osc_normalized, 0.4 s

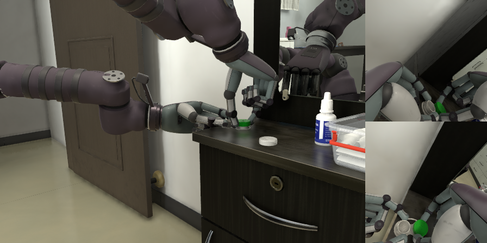R 719 -413 641, 8 11 -99, 88 -48 1, 12, tips 15 22 139, 16 61 141, 7 35 73, -9 33 63, -22 33 57. L 723 -373 635, -8 -99 -12, -100 8 0, 10, tips 15 -23 140, 14 -60 141, 7 -35 77, -9 -33 68, -22 -33 61. Camera 92 -680 789, 81 54 -21, 55 -84 -4

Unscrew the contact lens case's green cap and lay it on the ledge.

[0.002, -0.001, 0.003, 0.001, 0.002, 0.251, 1.00, 0.000, 0.000, 0.000, 0.000, 0.000, 0.000, 0.000, 0.007, -0.032, 0.000, 0.009, -0.026, 0.000, 0.011, -0.030, 0.000, 0.000, 0.000, 0.000, 0.000, 0.000, 0.89, 0.000, 0.000, 0.000, 0.000, 0.000, 0.000, 0.000, 0.000, 0.000, 0.000, 0.000, 0.000, 0.000, 0.000, 0.000]
